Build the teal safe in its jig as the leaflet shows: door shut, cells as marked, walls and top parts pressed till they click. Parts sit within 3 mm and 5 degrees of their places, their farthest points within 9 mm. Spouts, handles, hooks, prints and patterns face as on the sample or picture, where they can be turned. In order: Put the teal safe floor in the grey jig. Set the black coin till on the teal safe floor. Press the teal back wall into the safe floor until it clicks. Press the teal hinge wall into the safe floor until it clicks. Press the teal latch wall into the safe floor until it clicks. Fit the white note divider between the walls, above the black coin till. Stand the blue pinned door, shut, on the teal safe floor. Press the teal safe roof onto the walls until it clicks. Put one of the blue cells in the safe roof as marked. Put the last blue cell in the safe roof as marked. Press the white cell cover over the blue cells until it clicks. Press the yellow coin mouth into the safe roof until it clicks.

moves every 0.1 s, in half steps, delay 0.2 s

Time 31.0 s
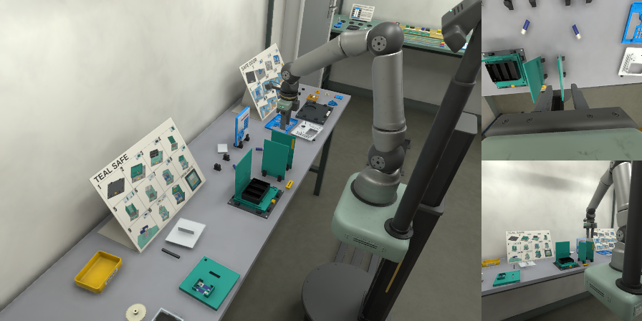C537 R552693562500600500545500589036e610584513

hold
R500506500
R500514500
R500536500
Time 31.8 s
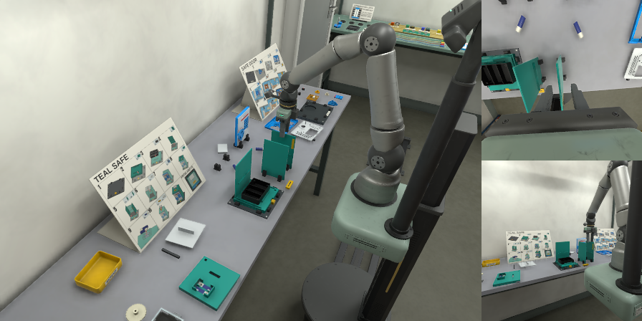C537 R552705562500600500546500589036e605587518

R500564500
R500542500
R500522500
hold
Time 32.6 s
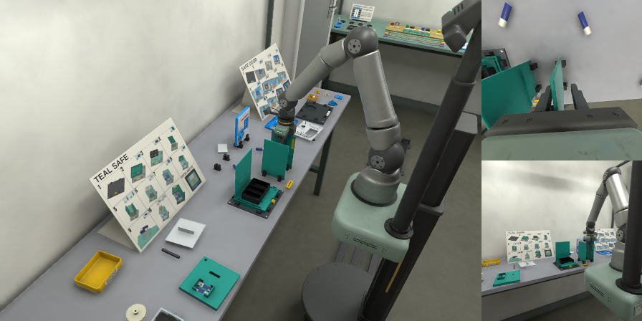C537 R553720562500600500546500589018e598592526

hold
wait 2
R500494500
R500484500
R500462500
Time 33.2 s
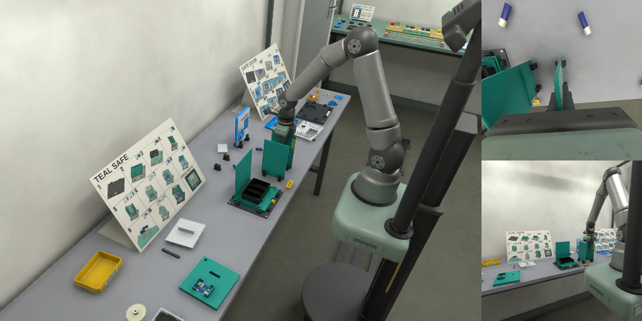C537 R552720562500600500546500589003e598592526

R500438500
R499416497
R497402493
R493396488
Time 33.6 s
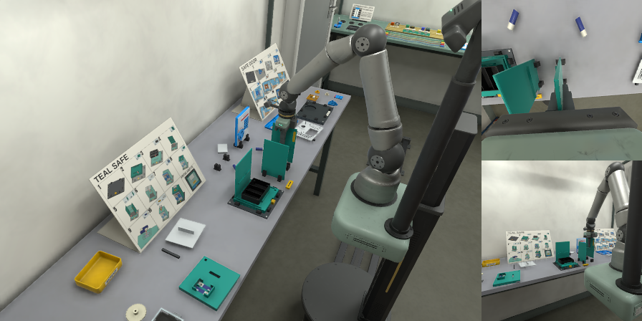C537 R552707562500600500546500589003e604587519

R490398482
R485402471
R479408460
R466426442
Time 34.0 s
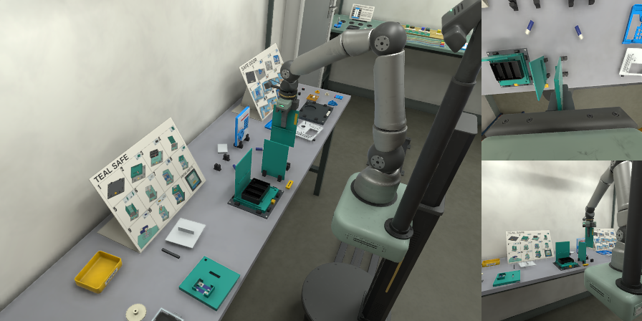C537 R550684557500600500546500589003e614583508

R458448426
R455478415
R455508413
R457542424
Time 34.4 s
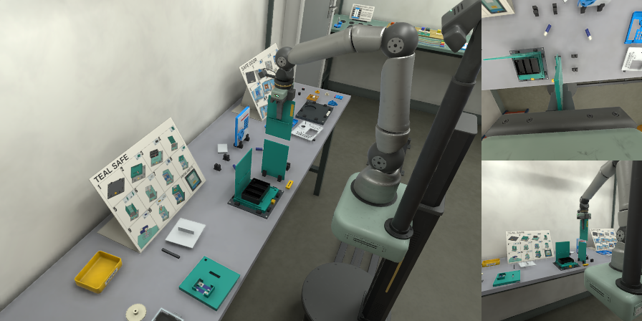C537 R542672542500600500546500589003e616582502

R464570435
R473588454
R482596469
R489602481
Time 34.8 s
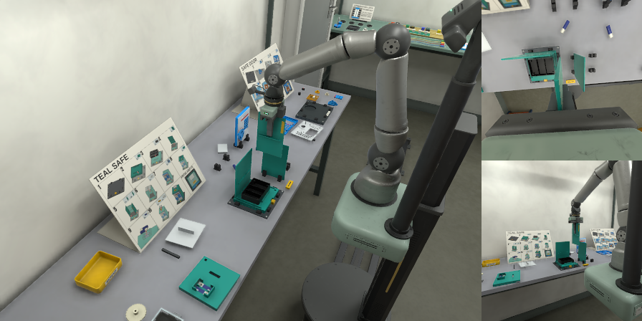C537 R533686527501600500546500589003e609583504

R494600487
R499588494
R498568499
R500542500
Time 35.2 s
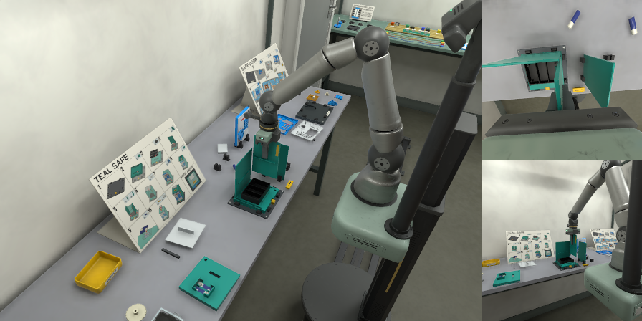C537 R532708524500600500546500589003e597588510

R500522500
hold
hold
hold
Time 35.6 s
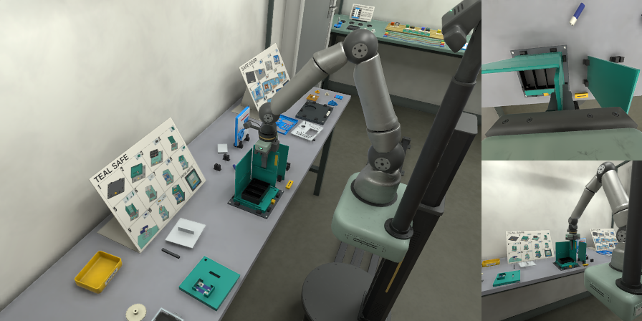C537 R531714524500600500546500589003e593590512

R499504502
R495508504
R496512502
R498514499
R500508500
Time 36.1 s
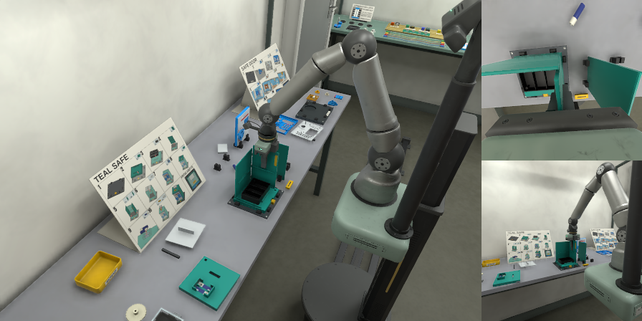C537 R531716525500600500546500589003e591591513

hold
R500500500
hold
hold
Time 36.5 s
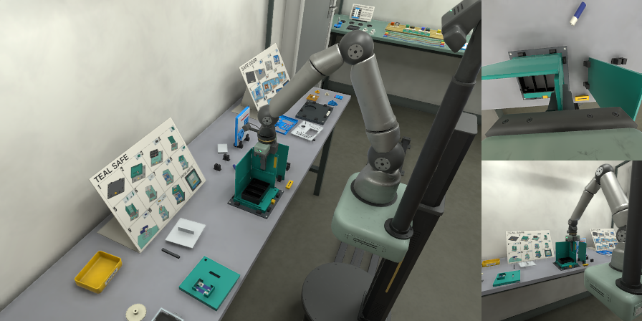C537 R531717525500600500546500589003e590591513

R500502500
R500506500
R500514500
R500518500
R500520500
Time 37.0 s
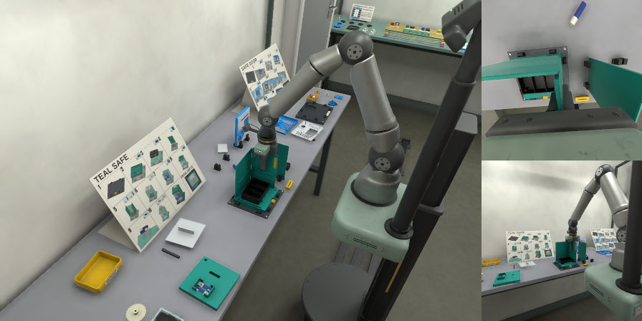C537 R531719525500600500546500589003e589592514

R500524500
R500528500
R500530500
R500532500
hold
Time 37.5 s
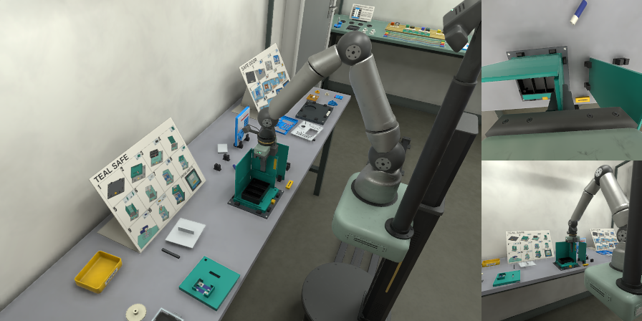C537 R531719525500600500546500589003e589592514

hold
R500520500
R500510500
R500504500
R500502500500502500517
hold
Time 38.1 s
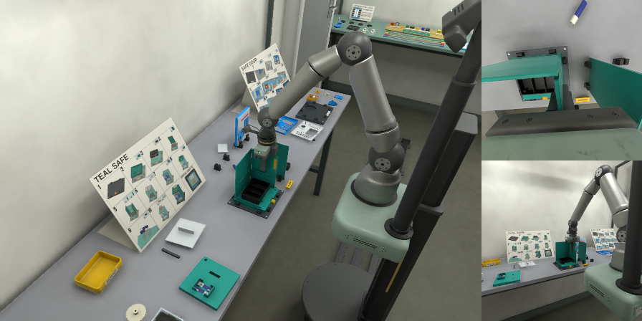C537 R531719525500600500546500589003e589592514

R500500500
hold
R500498500
R500494500
R500488500
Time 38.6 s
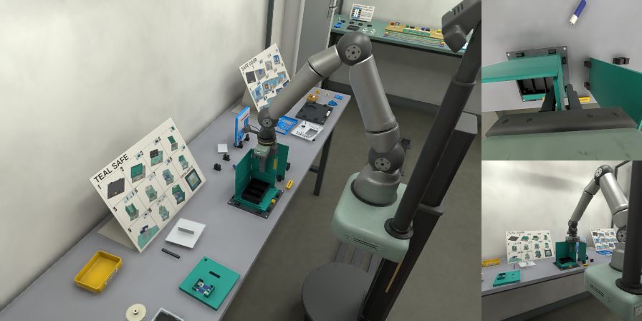C537 R531719525500600500546500589020e589592513

R500470500
R500450500500500500516
R500430500
R500422500
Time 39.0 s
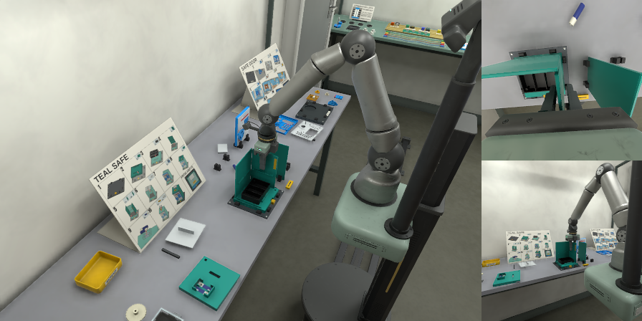C537 R531712525500600500546500589029e593589511

R500432500
R501448503
R509468515
R521482530
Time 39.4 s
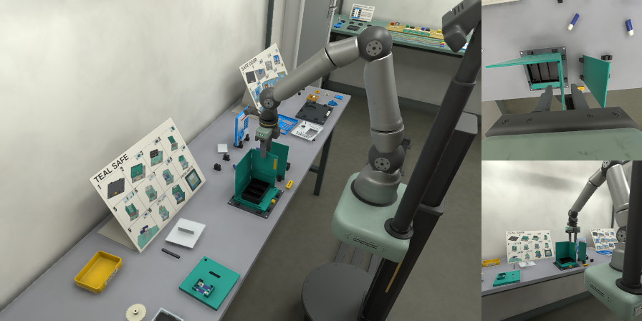C537 R531697525500600500546500589036e602585507

R534488551
R542492564
R541494561
R532496550
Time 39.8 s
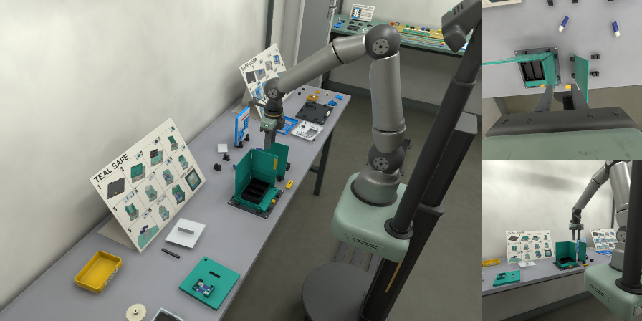C537 R538694535500600500546500589036e607584507

R520498532
R509500515
R504500505
hold
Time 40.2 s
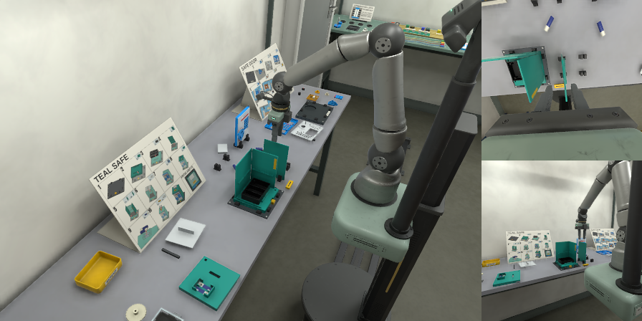C537 R543693543500600500546500589036e609584508

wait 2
R500506500
R500516500
R499536502500498500500
R499558502
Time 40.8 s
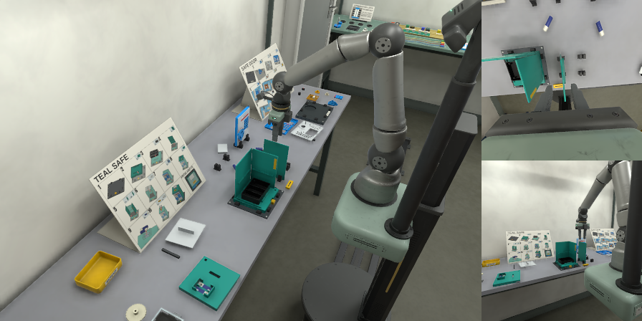C537 R543694543500600500546500589036e609584509

R499572502
R500578500e461520537
R500574500
R500564500
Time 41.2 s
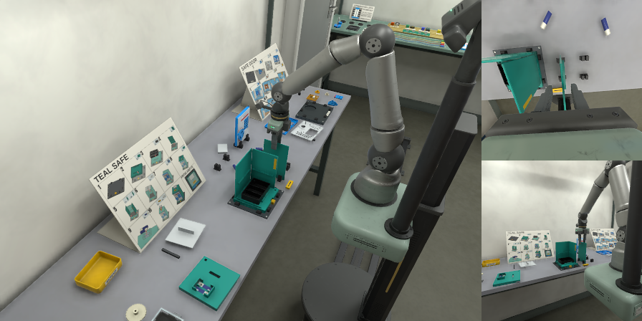C537 R543708543500600500546500589036e601588515

R500542500
R500522500
hold
hold
